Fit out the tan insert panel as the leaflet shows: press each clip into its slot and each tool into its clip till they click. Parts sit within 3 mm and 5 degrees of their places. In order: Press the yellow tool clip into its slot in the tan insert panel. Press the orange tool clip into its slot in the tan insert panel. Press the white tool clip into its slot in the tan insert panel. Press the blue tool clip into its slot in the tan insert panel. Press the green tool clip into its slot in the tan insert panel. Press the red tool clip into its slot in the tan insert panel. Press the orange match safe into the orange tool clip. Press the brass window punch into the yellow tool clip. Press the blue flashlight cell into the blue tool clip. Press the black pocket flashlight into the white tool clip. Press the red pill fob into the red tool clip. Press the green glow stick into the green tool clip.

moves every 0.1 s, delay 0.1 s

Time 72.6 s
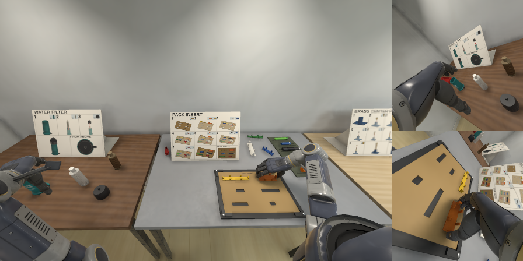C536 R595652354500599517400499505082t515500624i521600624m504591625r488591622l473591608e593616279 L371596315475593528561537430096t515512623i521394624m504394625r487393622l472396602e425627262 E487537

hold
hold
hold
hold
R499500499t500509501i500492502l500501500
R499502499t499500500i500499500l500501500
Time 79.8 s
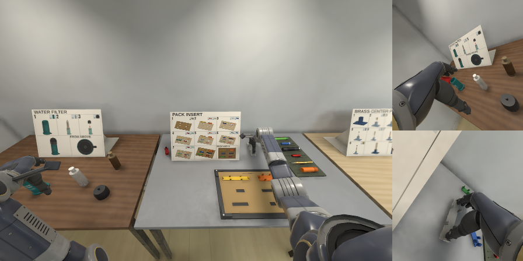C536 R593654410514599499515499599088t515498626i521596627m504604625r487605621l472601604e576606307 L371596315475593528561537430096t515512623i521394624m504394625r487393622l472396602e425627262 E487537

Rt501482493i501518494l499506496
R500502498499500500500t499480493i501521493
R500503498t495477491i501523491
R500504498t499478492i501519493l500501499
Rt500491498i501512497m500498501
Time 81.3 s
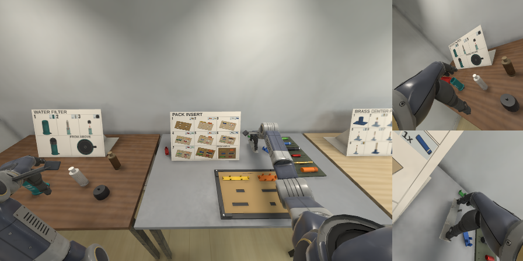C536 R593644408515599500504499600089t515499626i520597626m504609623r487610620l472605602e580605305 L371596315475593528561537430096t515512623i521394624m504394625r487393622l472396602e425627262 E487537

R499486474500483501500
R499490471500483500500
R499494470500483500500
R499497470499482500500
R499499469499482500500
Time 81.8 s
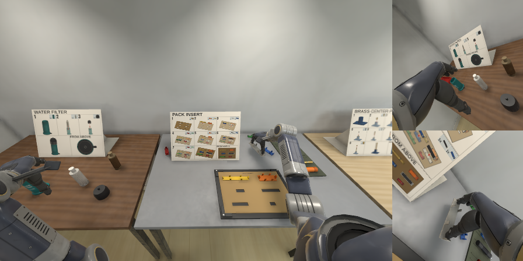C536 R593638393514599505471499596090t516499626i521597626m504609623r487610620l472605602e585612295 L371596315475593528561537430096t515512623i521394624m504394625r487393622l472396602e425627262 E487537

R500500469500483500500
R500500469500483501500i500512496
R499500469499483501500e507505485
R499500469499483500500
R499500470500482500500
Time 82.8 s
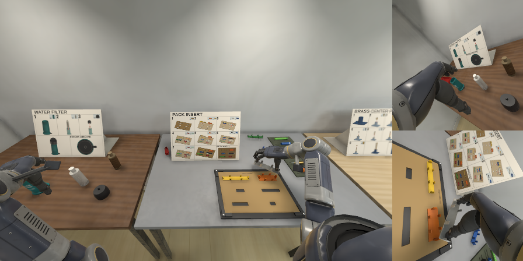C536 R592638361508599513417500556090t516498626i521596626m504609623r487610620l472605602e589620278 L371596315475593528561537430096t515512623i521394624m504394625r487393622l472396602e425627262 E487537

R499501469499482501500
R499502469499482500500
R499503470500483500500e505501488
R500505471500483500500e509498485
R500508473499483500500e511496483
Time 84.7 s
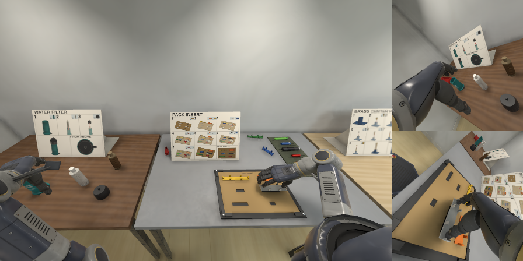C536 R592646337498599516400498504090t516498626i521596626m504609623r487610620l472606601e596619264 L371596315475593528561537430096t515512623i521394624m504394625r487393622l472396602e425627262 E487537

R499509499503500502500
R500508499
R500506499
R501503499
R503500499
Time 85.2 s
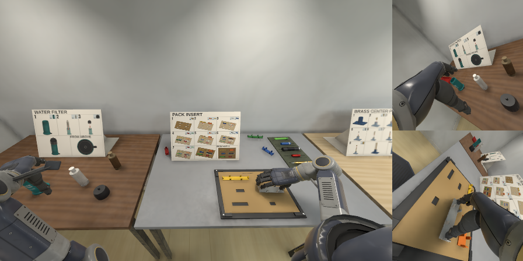C536 R591650337495598520400495504090t516498626i521596626m504609623r487610620l472606601e594621262 L371596315475593528561537430096t515512623i521394624m504394625r487393622l472396602e425627262 E487537

R504499499
R504499499
R502500499500500498500
R499501499500500496500
R498501499500500496500
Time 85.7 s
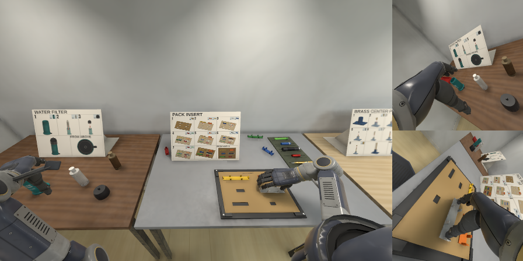C536 R593651337496598520400496504089t516499626i521598625m504609623r487610620l472606601e594621263 L371596315475593528561537430096t515512623i521394624m504394625r487393622l472396602e425627262 E487537

R498500499
R498500499500500499500
hold
hold
hold
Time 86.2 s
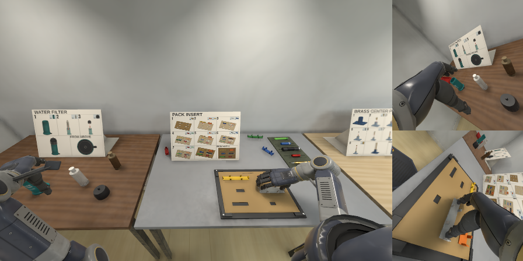C536 R592651337500598520400500504090t516499626i521597626m504609623r487610620l472607601e594621262 L371596315475593528561537430096t515512623i521394624m504394625r487393622l472396602e425627262 E487537

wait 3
R499500499
hold
hold
R499502499
R499504499
R499505499
R499505500
R499505500
R499504500
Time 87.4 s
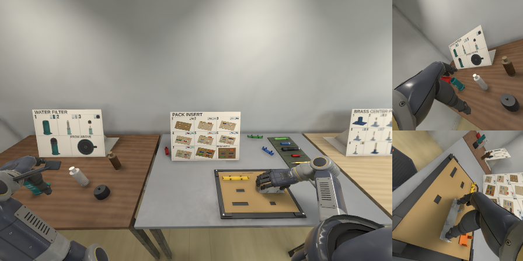C536 R592652338500598520400499504090t516498626i520596626m504609623r487610620l472607601e593622263 L371596316475593528561537430096t515512623i521394624m504394625r487393622l472396602e425627263 E487537

R499501500
R499497500
R499496500
hold
R500497498
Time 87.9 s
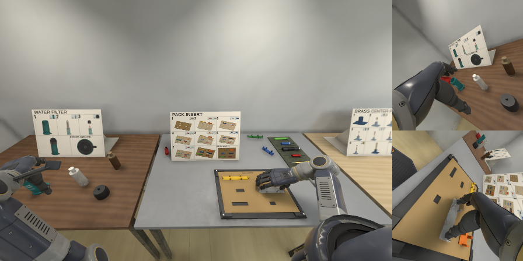C536 R592651338500598520400499504090t517498626i521596626m504609623r487610620l472607601e593621262 L371596315475593528561537430096t515512623i521394624m504394625r487393622l472396602e425627262 E487537

hold
hold
hold
R500500499t499493498i500493500m500489502r500483502l500488507
R500502499t499501499i500489500m500487502
Rt499511500i500485500m500487501
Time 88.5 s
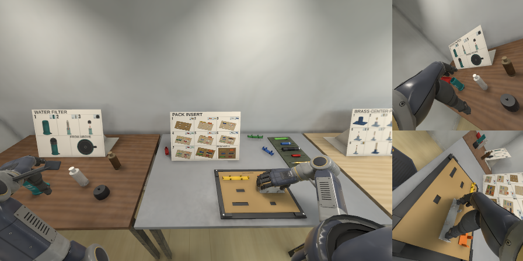C536 R592652338500598520400499504087t516497626i521594626m504604625r487601621l472600605e593622262 L371596315475593528561537430096t515512623i521394624m504394625r487393622l472396602e425627262 E487537

R500499499t499517502i500487500m500490500
Rt500516501m500492500
R500500499t500512500m500492500
Rt500491497i500512500m500501500
Rt500487496
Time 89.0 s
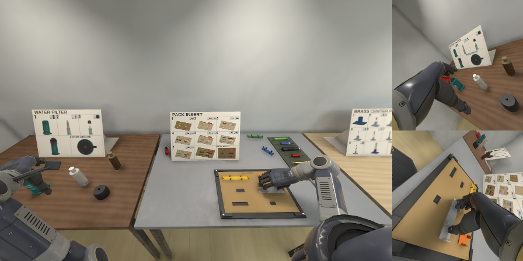C536 R592651338501598520400500504056t515513627i521580626m504588625r487593622l472593608e593622263 L371596315475593528561537430096t515512623i521394624m504394625r487393622l472396602e425627263 E487537

Rt500484496
Rt500494498
R500498499t500496500i500505499m500504500r500503500l500504498
R500491499t500497501i500506500m500506500r500505500l500506498
R499482499500501500500
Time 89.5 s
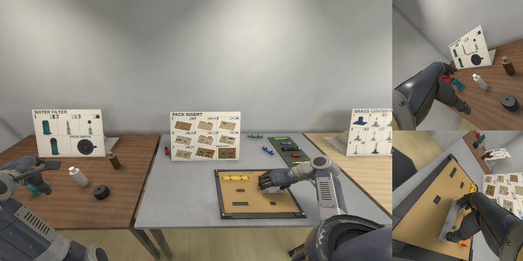C536 R592651338500598520400500504081t515498624i521594625m504594625r487595622l473593608e593622262 L371596315475593528561537430096t515512623i521394624m504394625r487393622l472396602e425627262 E487537

R496479499500505500500
R492480501500510500500
R485483503499515500500
R480486504499517500500
R477490505499517500500
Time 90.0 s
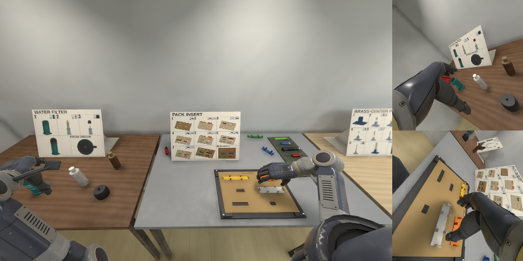C536 R587641339504598519402500522088t515496624i521598626m504598625r487598622l472598605e592622263 L371596315475593528561537430096t515512623i521394624m504394625r487393622l472396602e425627263 E487537

R476494505499517501500
R475497505500516501500
R475498505500516501500
R475499505499517501500
R475499505499517500500e486508497
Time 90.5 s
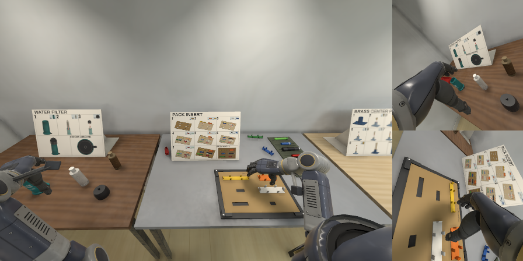C536 R574638342508599515414499552088t515496624i521598626m504598625r487598622l472598605e584628261 L371596315475593528561537430096t515512623i521394624m504394625r487393622l472396602e425627262 E487537

R475499506500517500500
R475499506500517501500
R475500505500517501500
R476500505500517501500
R475499506500516501500
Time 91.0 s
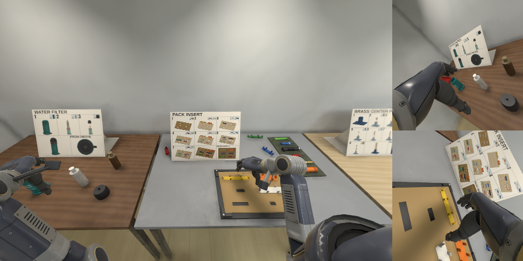C536 R560638345512599510436500577088t515496624i521598626m504598625r487598622l472598605e575632260 L371596315475593528561537430096t515512623i521394624m504394625r487393622l472396602e425627263 E487537

R475499506500516501500
R476500505500517501500
R477500505500517501500
R481499504500514501500
R485499503500510500500
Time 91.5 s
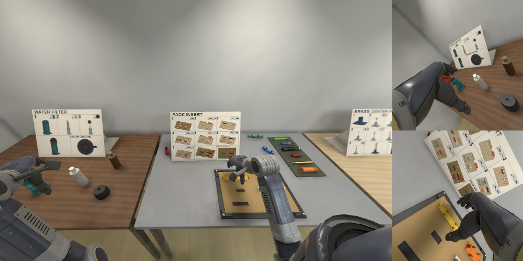C536 R547638349513599506464499593088t515496624i521598626m504598625r487598622l472598605e569634263 L371596315475593528561537430096t515512623i521394624m504394625r487393622l472396602e425627263 E487537

R491499502500506500500
R495499500500503500500
hold
R500500499
hold
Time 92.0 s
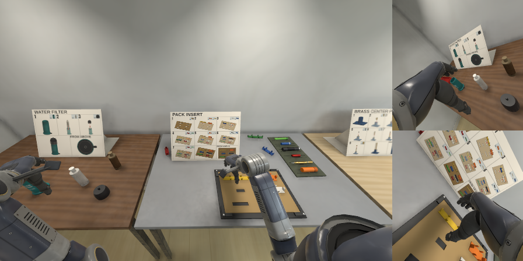C536 R543638350513599505472499596088t515496624i521598626m504598625r487598622l472598605e569634266 L371596315475593528561537430096t515512623i521394624m504394625r487393622l472396602e425627263 E487537

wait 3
R501500499
hold
hold
R501499499
B500496501
B500488504
B500480506
B500472508
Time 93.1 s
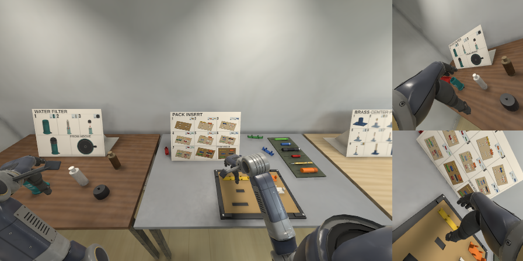C536 R544638350514599505472499596088t515496624i521598626m504598625r487598622l472598605e570634266 L371596315476593528561537430096t515512623i521394624m504394625r487393622l472396602e427627263 E487537

R504501500500501501500 B500464511
B501457514
B501452515
B501446516
B501442518
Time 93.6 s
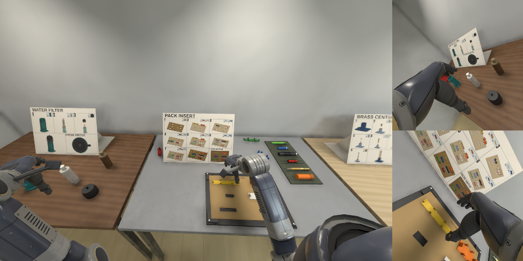C536 R543638350513599505472499596088t515496624i521598626m504598625r487598622l472598605e569634266 L371596315475593528561537430096t515512623i521394624m504394625r487393622l472396602e426627263 E487537

B501438519
B501435520
B501433521
B501433521
B501433520
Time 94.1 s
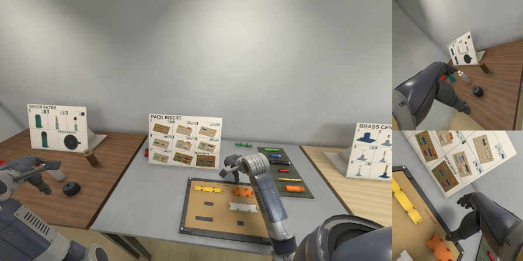C536 R543638350513599505472499596088t515496624i521598626m504598625r487598622l472598605e569634266 L371596315475593528561537430096t515512623i521394624m504394625r487393622l472396602e425627263 E487537

B501435520
B501437520
B501440519
B501445517
B501450515
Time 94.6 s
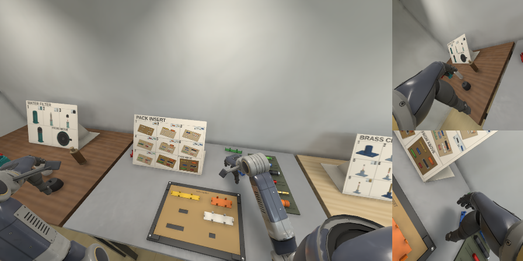C536 R543638350513599505472499596088t515496624i521598626m504598625r487598622l472598605e568634266 L370596315475593528561537430096t515512623i521394624m504394625r487393622l472396602e425627263 E487537

B501456514
B501462512
B500470509
B500478507
B500485505
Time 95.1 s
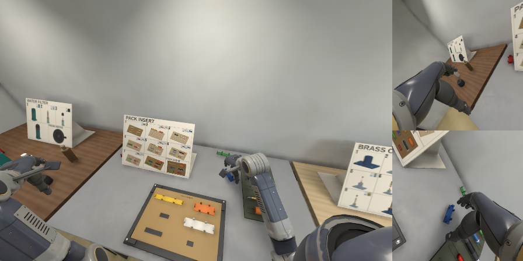C536 R543639350513599505472499596088t515496624i521598626m504598625r487598622l472598605e568634265 L370596315475593528560537430096t515512623i521394624m504394625r487393622l472396602e424627262 E487537

hold
hold
hold
hold
hold
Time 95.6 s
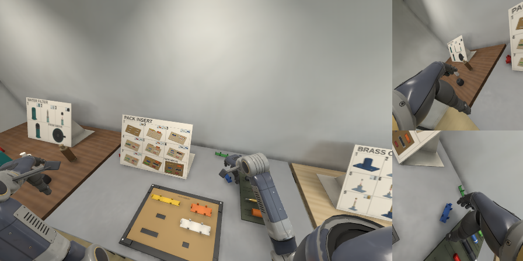C536 R543638350513599505472499596088t515496624i521598626m504598625r487598622l472598605e569634266 L371596315475593528561537430096t515512623i521394624m504394625r487393622l472396602e426627262 E487537

hold
R500500508
R498502515
R497508517500499500500
R498514515
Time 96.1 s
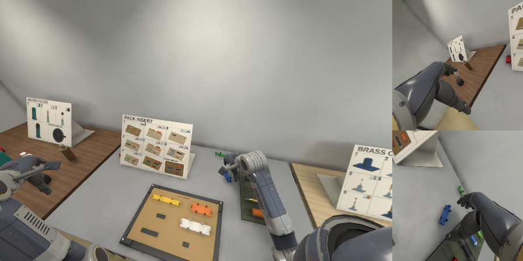C536 R543639353513599504472499596088t515496624i521598626m504598625r487598622l472598605e570632269 L371596315475593528561537430096t515512623i521394624m504394625r487393622l472396602e425627263 E487537

R499512508
R500508501
hold
hold
hold
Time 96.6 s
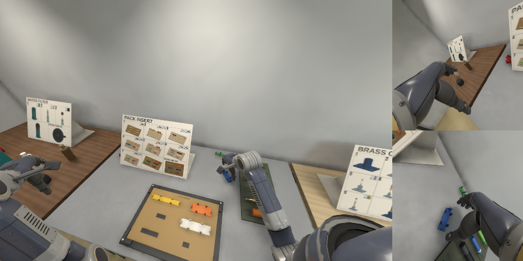C536 R542644358513599504472499596088t515496624i521598626m504598625r487598622l472598605e570633269 L371596315475593528561537430096t515512623i521394624m504394625r487393622l472396602e425627262 E487537

R500500500
R500501499
R501509498
R501517497
R501519497
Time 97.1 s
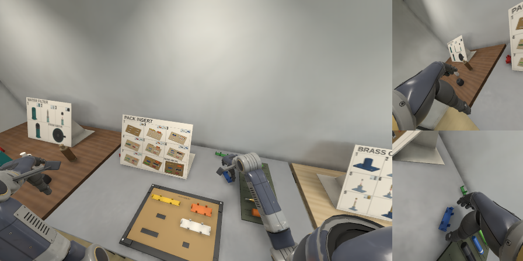C536 R542647357513599505472499596088t515496624i521598626m504598625r487598622l472598605e569633268 L371596315475593528561537430096t515512623i521394624m504394625r487393622l472396602e425627262 E487537

R501517498
R501512499
R500507499
hold
hold
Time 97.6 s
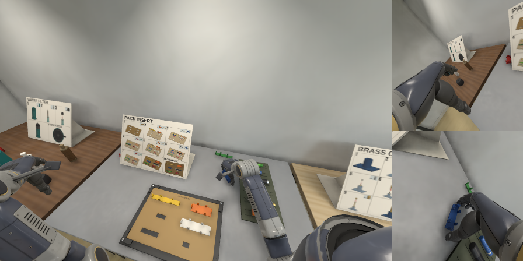C536 R542655357513599504472499596088t515496624i521598626m504598625r487598622l472598605e565635262 L371596315475593528561537430096t515512623i521394624m504394625r487393622l472396602e425627262 E487537

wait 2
Rt500505500i500497500m500495500r500497500l500504498
Rt500513500i500489500m500488500r500489500l500498501
Rt500513500i500489500m500488500r500489500
Rt500512500i500490500m500488500r500489500
Rt500503500i500501500m500501500r500497500l500494503
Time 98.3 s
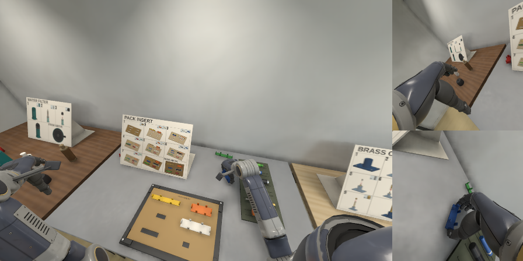C536 R542654357513599505472499596069t515505624i521590626m504586625r488588622l472597606e565635262 L371596315475593528561537430096t515512623i521394624m504394625r487393622l472396602e425627262 E487537

Rt501509500i500497500m500502500l500491503
Rt501516500i500492501m500502500
Rt501516500i500490501m500498500
Rt501516499i499486500m500495500r500497500l500496500
Ri499484500
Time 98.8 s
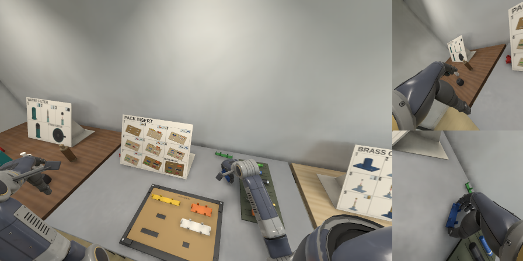C536 R542654357513599505472499596065t515509625i522593626m504585625r487586622l472588609e565635262 L371596315475593528561537430096t515512623i521394624m504394625r487393622l472396602e425627262 E487537

hold
Rt502515499
hold
R501498499
R501491499
R499482499
R495474496500496500500e513494514
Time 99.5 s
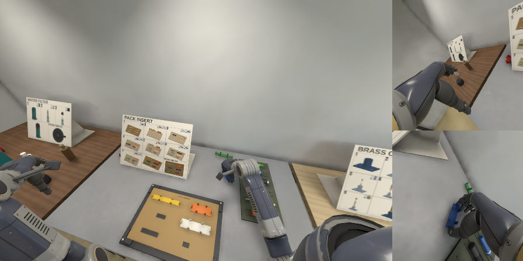C536 R542653357513599505472499596064t515509625i521592625m504582625r488583622l472585609e565635263 L371596315475593528561537430096t515512623i521394624m504394625r487393622l472396602e425627262 E487537

R489469491500492500500e515493516
R477473484500489500500
R465481478500487500500
R460490475500487500500
R459497474500487500500
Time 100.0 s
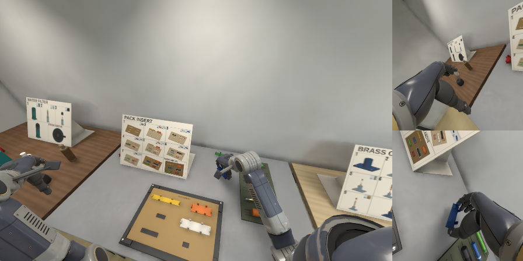C536 R532639351512599507457499590064t515509625i521592625m504582625r488583622l472585609e569633269 L371596315475593528561537430096t515512623i521394624m504394625r487393622l472396602e425627262 E487537

R459499474500486500500
R459499474500486501500e496500502
R459500474499487501500
R459500474499487500500
R459500474500487500500
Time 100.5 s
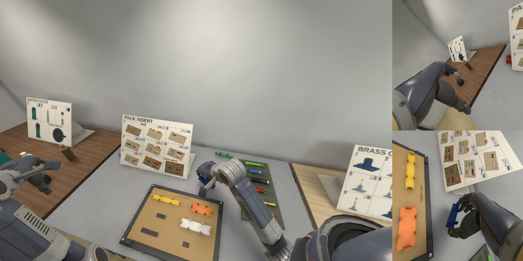C536 R509638337510599510435499576064t515509625i521592625m504582625r488583622l472585609e566634269 L371596315475593528561537430096t515512623i521394624m504394625r487393622l472396602e425627263 E487537

R460499474500487500500
R460499474500487501500
R459500473500486501500
R459500474500486500500e492493524
R459500474500487500500e489491526
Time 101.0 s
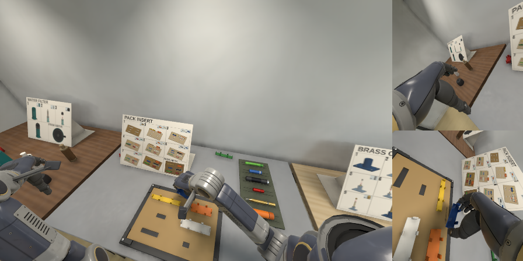C536 R486638322507599512417499556064t515509625i521592625m504582625r488583622l472585609e562632277 L371596315475593528561537430096t515512623i521394624m504394625r487393622l472396602e425627263 E487537

R459503474500487501500e486492522
R462507475500487501500
R472512482500489501500
R483515488500492501500
R493513494500495501500
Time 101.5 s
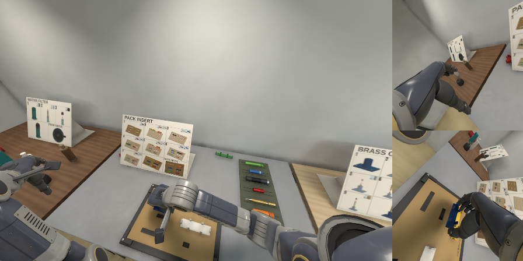C536 R465642309505599514406499535064t515509625i521592625m504582625r488583622l472585609e555629288 L371596315475593528561537430096t515512623i521394624m504394625r487393622l472396602e426627262 E487537

R499508498
R501504499500499500500
hold
R501499500500500501500
R501499500t503515499
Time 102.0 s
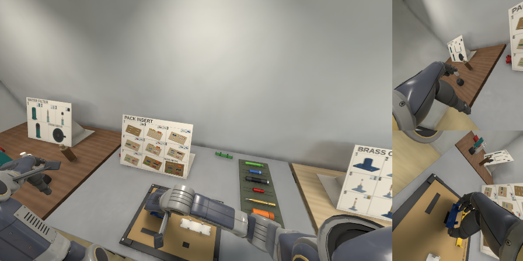C536 R462646308504599514405499530064t515509625i521592625m504582625r488583622l472585609e555629286 L371596315475593528561537430096t515512623i521394624m504394625r487393622l472396602e426627262 E487537

hold
hold
hold
hold
hold
R502505499
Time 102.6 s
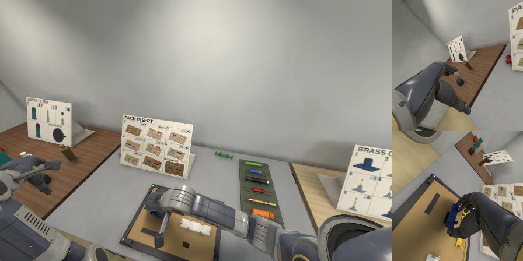C536 R462646308503599514405499530064t516509625i521592625m504582625r488583622l472585609e555630285 L371596315475593528561537430096t515512623i521394624m504394625r487393622l472396602e426627262 E487537

R504510498500500499500
R503510498
R502508499
R501506499
R501504499
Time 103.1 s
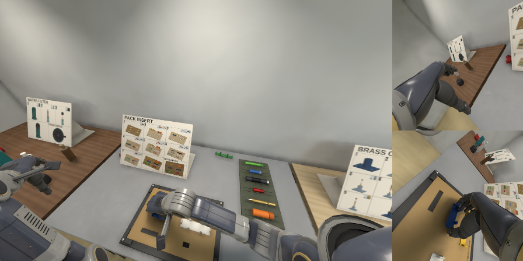C536 R463651308504599514405500530064t516509625i521592625m504582625r488583622l472585609e556631282 L371596315475593528561537430096t515512623i521394624m504394625r487393622l472396602e426627262 E487537

R501502499
R501502499t500515499
hold
hold
hold
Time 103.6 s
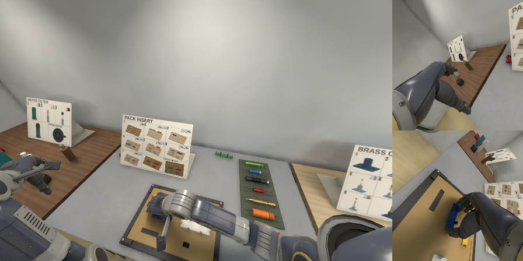C536 R463652308504599514405500530064t516509625i521592625m504582625r488583622l472585609e556632281 L371596315475593528561537430096t515512623i521394624m504394625r487393622l472396602e426627262 E487537

R501502500
R501504499
R501505499
hold
hold
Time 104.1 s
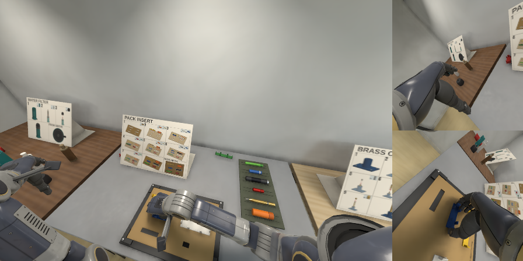C536 R463653308503599514405499530064t515509624i521592625m504582625r488583622l472585609e556632280 L371596315475593528561537430096t515512623i521394624m504394625r487393622l472396602e426627263 E487537

hold
R501500500
R501496499
R501496499
hold
hold
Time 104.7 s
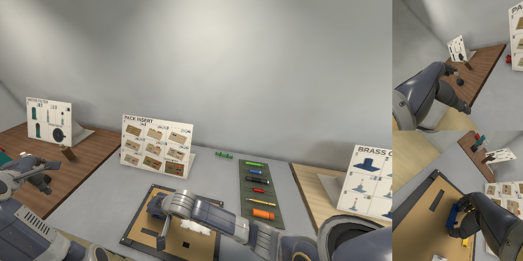C536 R463652307504599513405500530064t515509625i521592625m504582625r488583622l472585609e556632281 L371596315476593528561537430096t515512623i521394624m504394625r487393622l472396602e426627262 E487537

hold
hold
hold
R501501499t501508500i499492501
R501502499t500501500i500501500
R501501499t500498500i500501500m500502500r500502500l500502500
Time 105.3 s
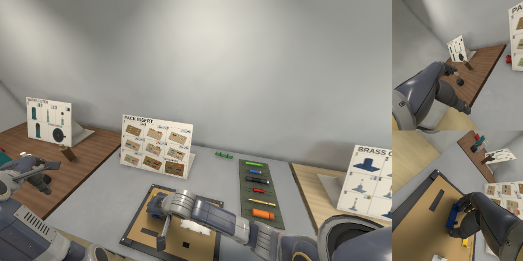C536 R463652308504599514405499530064t515509625i521592625m504582625r488583622l472585609e556632280 L371596315475593528561537430096t515512623i521394624m504394625r487393622l472396602e426627262 E487537

Rt500497500i500502500m500503500r500503500l500503500
R501498500t500496500i500503500m500505500r500505500l500504500
R501494500t500492500i500507500m500512500r500511500l501506499
R501488499t500491500i500505500m500512500r500511500l501507498
R501484499i500502500l500507497
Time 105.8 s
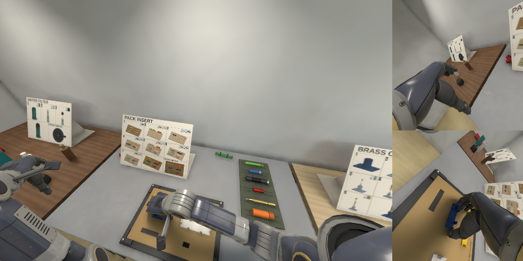C536 R463651308504599514405500530075t515503625i521598625m504588625r487589622l472590609e556632281 L371596315475593528561537430096t515512623i521394624m504394625r487393622l472396602e426627262 E487537

R501488499i500497500l500505498
Ri500496500
hold
hold
R502491500t500503500i500496500m500496500r500497500l500496502
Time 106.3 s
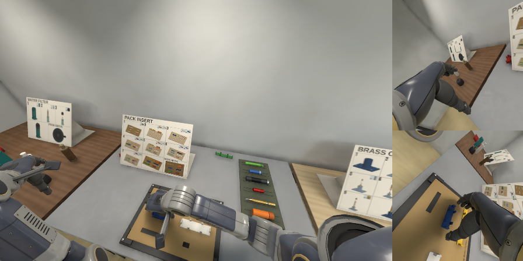C536 R463647308504599514405500530086t515496625i521597625m504597625r487597622l473597606e555630284 L371596315475593528561537430096t515512623i521394624m504394625r487393622l472396602e426627262 E487537

R505482502t500510500i500495500m500495500r500491500e500493514
R514481511i500495500m500495500r500496500l500496502
R525485521500501500500t500503500i500495500m500495500r500496500l500496502
R534490528t500502500i500495500m500495500r500497500l500496501
R539495532500501500500t500504500i500498500m500499500l500497501
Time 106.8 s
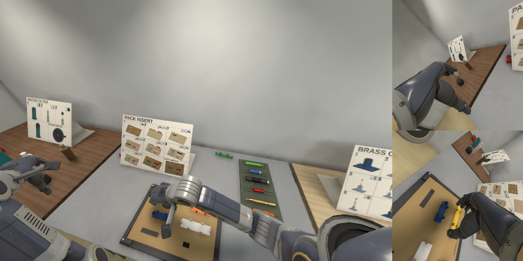C536 R469640313504599514405499531071t515505625i521590625m504591625r487591622l472592608e558628288 L371596315475593528561537430096t515512623i521394624m504394625r487393622l472396602e426627262 E487537

R541499533500502500500t500501500i500498500m500498500
R540500534t500503500i500497500m500498500e520498494
R540500534500501500500t500509500i500493500m500495500
R540499534t500502500i500499500m500499500
R539499533500501500500t500497500i500502500m500501500
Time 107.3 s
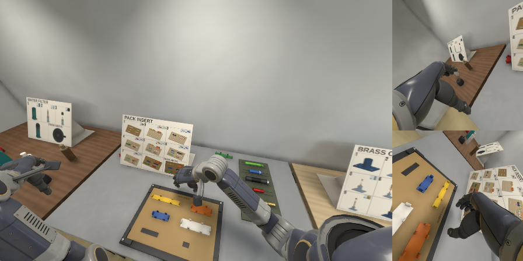C536 R491638332504599514406499533061t515510625i521585625m504586625r488588622l472589609e569628283 L371596315475593528561537430096t515512623i521394624m504394625r487393622l472396602e425627262 E487537

R539499534500502500500
R538500536
R536500537500501499500
R535499538500502499500e514485516
R533499539e513483517
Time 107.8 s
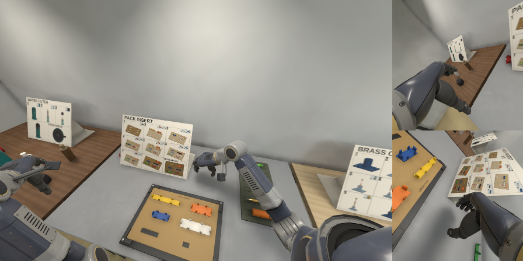C536 R512639352504599513406499535065t515507625i521586625m504587625r488588622l472589609e576624286 L371596315475593528561537430096t515512623i521394624m504394625r487393622l472396602e425627262 E487537

R532499540501501500500e510483518
R531499541501501500500
R531499541
R531499541500502500500
R531501541
